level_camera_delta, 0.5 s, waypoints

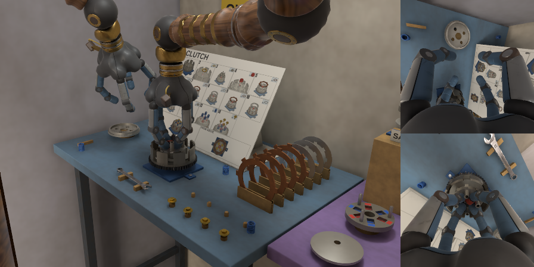R -69 404 976, 1 100 0, -67 1 74, 18, tips 0 -19 179, 22 0 179, 0 19 178, -18 0 178. L -203 327 1139, 14 88 45, -14 -43 89, 77, tips 0 48 179, 48 0 179, 0 -49 179, -49 0 179. Base. Camera 1307, 0 36 93, 100 -1 0

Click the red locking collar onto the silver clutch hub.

R500492500500500500484t500503498i491500496m500494497r505500497 L500500500500500500499t500500500i500500500m500500500r500500500
